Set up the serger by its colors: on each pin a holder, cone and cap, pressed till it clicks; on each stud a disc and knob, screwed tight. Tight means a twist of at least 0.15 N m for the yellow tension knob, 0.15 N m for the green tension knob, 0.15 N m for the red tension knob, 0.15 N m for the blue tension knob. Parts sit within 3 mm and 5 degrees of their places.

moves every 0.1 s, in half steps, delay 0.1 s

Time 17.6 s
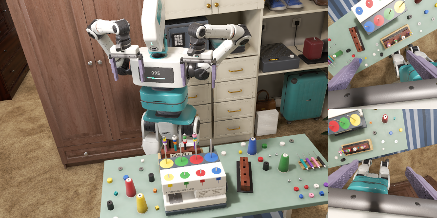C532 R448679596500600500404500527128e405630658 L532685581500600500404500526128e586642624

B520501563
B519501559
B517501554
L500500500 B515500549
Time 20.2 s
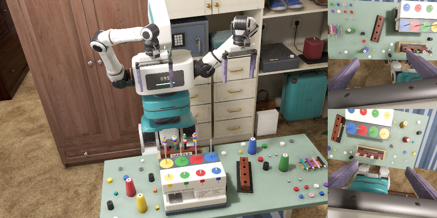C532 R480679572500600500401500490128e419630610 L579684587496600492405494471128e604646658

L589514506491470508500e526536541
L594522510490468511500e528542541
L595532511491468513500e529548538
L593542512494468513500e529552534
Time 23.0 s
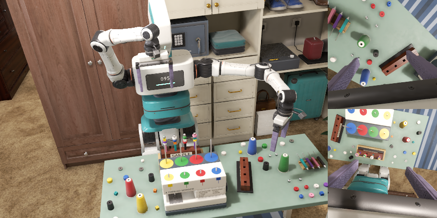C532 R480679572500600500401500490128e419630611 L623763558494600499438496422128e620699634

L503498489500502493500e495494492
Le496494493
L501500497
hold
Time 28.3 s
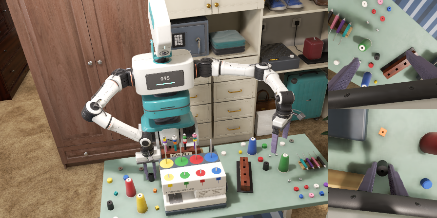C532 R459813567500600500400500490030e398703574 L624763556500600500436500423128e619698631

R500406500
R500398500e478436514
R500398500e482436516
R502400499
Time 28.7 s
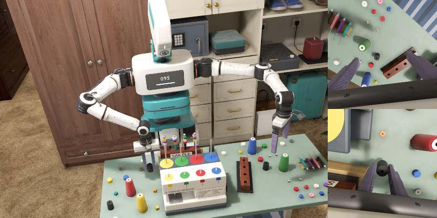C532 R459794567500600499400500491030e393691576 L624763556500600500436500423128e619698631

R503400498
R507400496
R511400491
R515402486e507452512
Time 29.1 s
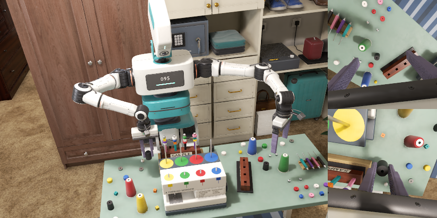C532 R460772567500600500400500490030e390680580 L624762556500600500436500423128e619699631

R522404482e517454508
R531408474e527460502
R540416465e539466494
R550426456e552472489
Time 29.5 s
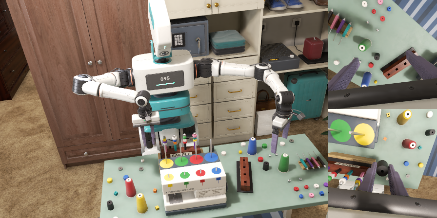C532 R465751563500600500400500490030e393670582 L624763556500600500436500423128e619699631

R558436449e563478484
R562442444e572482483
R562454444e573488485
R544488461
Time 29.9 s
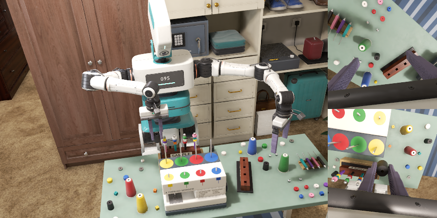C532 R477735552500600501400500490030e407665579 L624762556500600500436500423128e619698631

R524518478
R508520490
hold
hold
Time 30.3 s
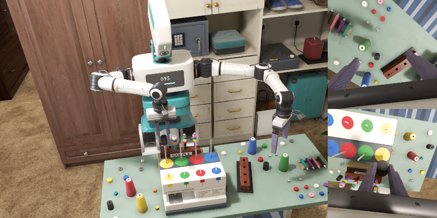C532 R483736546500600500400500490030e415666577 L624763556500600500436500423128e619699631

hold
R499508498
R499514498
R500518500
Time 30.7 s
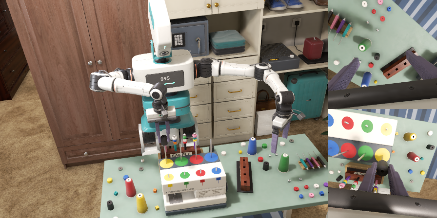C532 R483736546500600500400500490030e415667577 L624763556500600500436500423128e619699631

R500522500
R500536500
R500550500
R500568500
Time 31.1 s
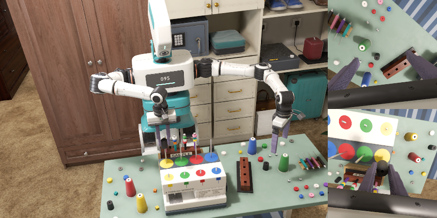C532 R483742546500600500400500491030e415669576 L624762556500600500436500423128e619699631

R500582500e500532488
R500586500e503532489
R500578500
R500558500
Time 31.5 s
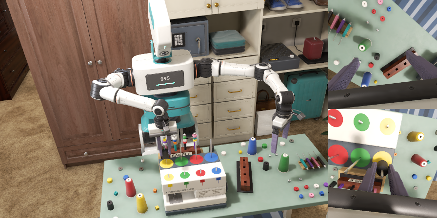C532 R483761546500600500400500490030e415678572 L624763556500600500436500423128e619699631

R500538500
R500518500
hold
hold
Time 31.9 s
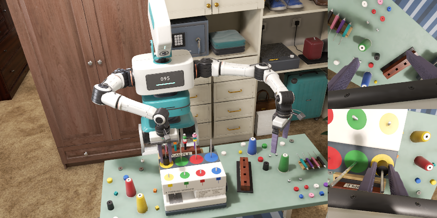C532 R483768546500600500400500490030e416680572 L624762556500600500436500423128e619699631

R500502500500500500512
hold
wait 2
R500500500
hold
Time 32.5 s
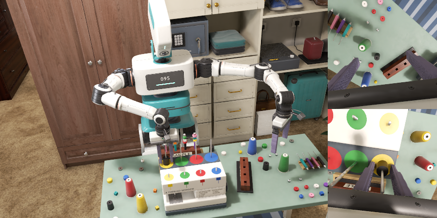C532 R483768546500600500400500490042e416680572 L624763556500600500436500423128e619699631

R500484500
R500462500
R500436500500502500500
R500412500500504500500
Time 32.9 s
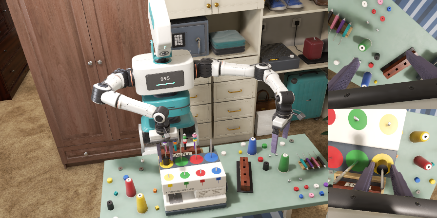C532 R483764546500600500400500490042e415679572 L624763556500600500436500423128e619699631

R499398498500506500500e499450517
R497394499500506500500e498450520
R481410496500506500500e486462519
R449438487e464478518
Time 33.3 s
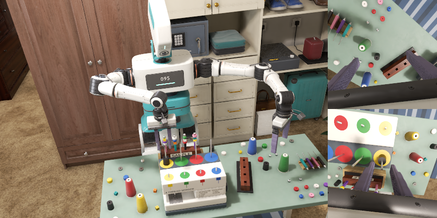C532 R483741546500600499400500495042e413667577 L624763556500600500436500423128e619699631

R427478478502504499506e446496515
R416520475503506501500
R412546473501506502500
R412554473500506500500
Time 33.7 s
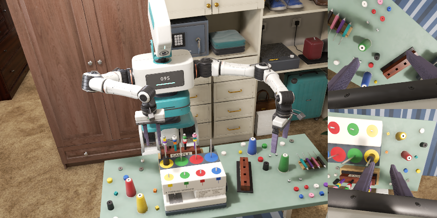C532 R469737542501600500400501498047e403668579 L624762556500600500436500423128e619698631

R413554474500506500500
R414554476498506501500
R413554474498506501500e452526518
R413554474e459526517
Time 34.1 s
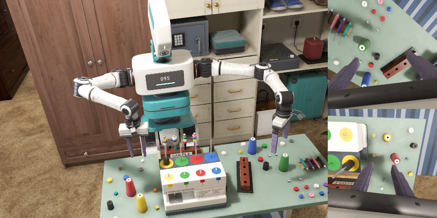C532 R450749536501600500400501503048e390675582 L624763556500600500436500423128e619698631

R415552473500504500500e461528517
R415552473500506500500e464526518
R413554474501506502500
R413554474498506501500
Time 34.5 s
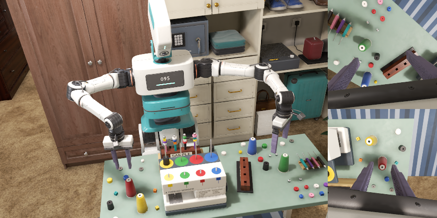C532 R431761530501600500400501506048e381681586 L624763556500600500436500423128e619699631

R418560476498506501500
R430570478498506501500
R444582483500506500500
R462592488500506500500
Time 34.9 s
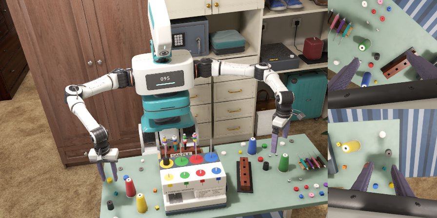C532 R414774525501600500401501511048e376689588 L624762556500600500436500423128e619699631

R480600494498506501500
R493602497498504501500e516538485
R499592498498504501500
R502574499
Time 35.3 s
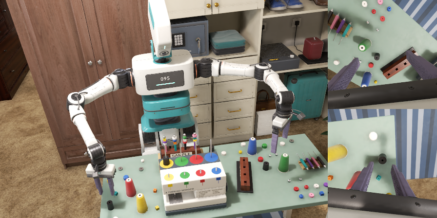C532 R408796524500600500401500515048e378698585 L624762556500600500436500423128e619699631

R500548500500502500500
R500520500
hold
hold
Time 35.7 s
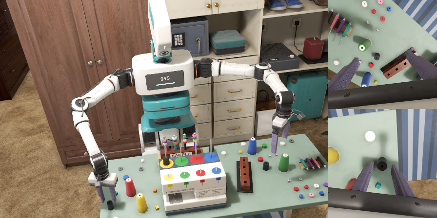C532 R408807523500600500401500516048e381703583 L624763556500600500436500423128e619699631

hold
R500514500
R498530501
R500538500
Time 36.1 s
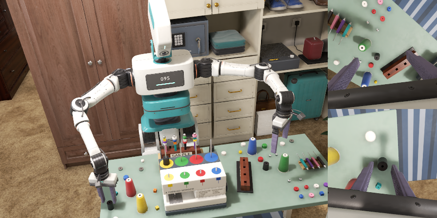C532 R408808524500600500401500516048e381704583 L624763556500600500436500423128e619699631

R500534500
R500520500
hold
R499500498
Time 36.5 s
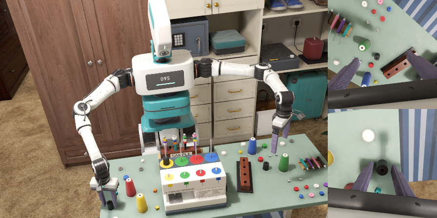C532 R408815524500600501401500516048e383708582 L624763556500600500436500423128e619699631

R499500498500500500477
R500500500
hold
hold
hold
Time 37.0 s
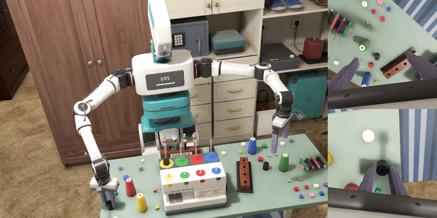C532 R408815524500600500401500516031e383708582 L624763556500600500436500423128e619699631

hold
R500500500500500500492
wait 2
R500474500
R500446500
R500418500
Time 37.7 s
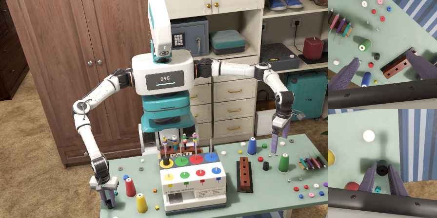C532 R408809523500600500401500516031e381705583 L624763556500600500436500423128e619699631

R501404502500500500500
R508396502e484444512
R517396504
R525398506
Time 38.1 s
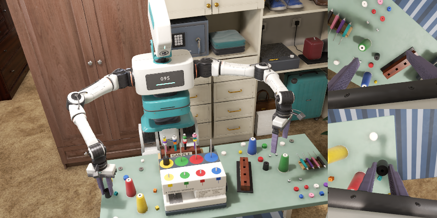C532 R409790524500600499401500516031e377696586 L624762556500600500436500423128e619698631

R534402509
R545406512
R556412514
R567420517
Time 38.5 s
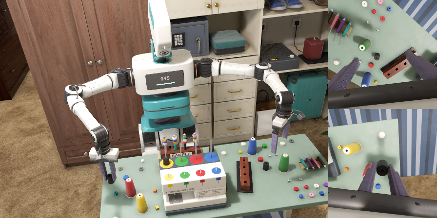C532 R418769526500600500401500516031e377687588 L624763556500600500436500423128e619698631

R577430520e529460489
R582438522
R588446523
R592452522
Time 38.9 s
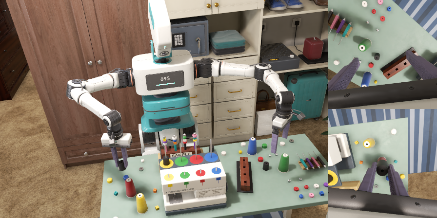C532 R437752531500600500401500516031e385677585 L624762556500600500436500423128e619699631

R593456524
R593456524
R593456524e559468482
R595456523e564464486
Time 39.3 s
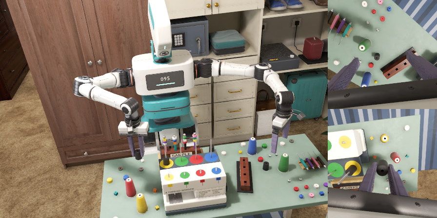C532 R455744536500600500401500516031e393673581 L624762556500600500436500423128e619699631

R595456523
R593456524
R593458524
R596462525
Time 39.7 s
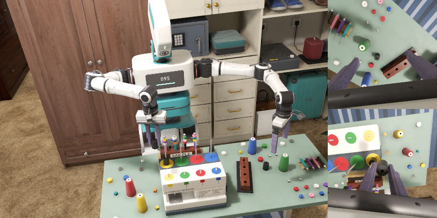C532 R475734541500600500401500516031e408666578 L624763556500600500436500423128e619699631

R596468525
R598484524e583486500
R592502522
R559528515
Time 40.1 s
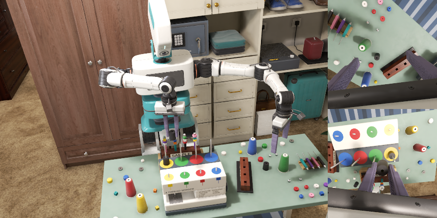C532 R499729548500600500401500516031e430663577 L624762556500600500436500423128e619698631

R523546507
R503534501
R499512498
hold
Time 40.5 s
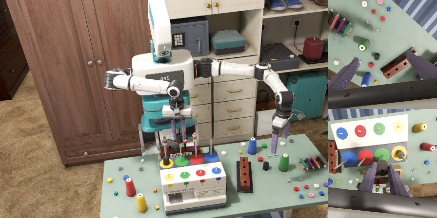C532 R502736548500600500401500516031e432666576 L624763556500600500436500423128e619698631

R500500500
hold
R500506500
R500512500
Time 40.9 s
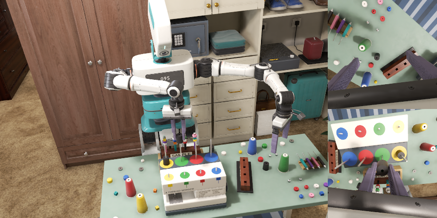C532 R502736548500600500401500516031e432666576 L624763556500600500436500423128e619698631

R501518502
R500522500
R500534500
R500548500
